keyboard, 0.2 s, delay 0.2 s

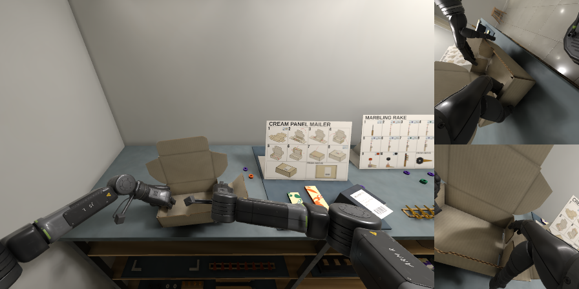R -1 574 412, -7 98 16, 8 -16 98, 96, tips 15 -20 119, 21 112 121, 4 113 122, -12 113 118, -28 109 99. L -219 620 433, 0 93 36, -100 -2 4, 5, tips 16 -36 124, 23 -56 124, 6 -54 123, -10 -43 52, -22 -41 51. Base. Head 0 35. Camera 651, 0 57 82, 100 0 0

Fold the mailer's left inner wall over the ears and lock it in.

R> thumb 0 1 -1 L> x5 thumb 0 0 1
